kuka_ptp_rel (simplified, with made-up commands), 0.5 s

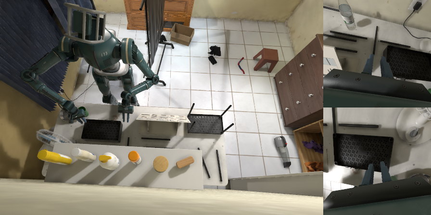R joints 95 39 -119 102 79 -49 50, 491 -145 213, 23 18 -96, 31 -95 -10, 20. L joints 10 32 -29 124 9 -78 38, 471 189 224, 69 -4 -72, -6 -100 1, 20. Torso joints 497. Base. Camera 923 461 1582, -39 0 -92, -3 100 2

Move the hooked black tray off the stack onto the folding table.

R: PTP_REL {A1 -8.01, A2 -2.07, A3 -4.39, A4 -4.01, A5 -19.38, A6 1.11, A7 24.88}
L: PTP_REL {A1 0.81, A2 -11.46, A3 -8.91, A4 -15.61, A5 -11.79, A6 5.40, A7 4.42}
SET_torso({t1 -1.5})
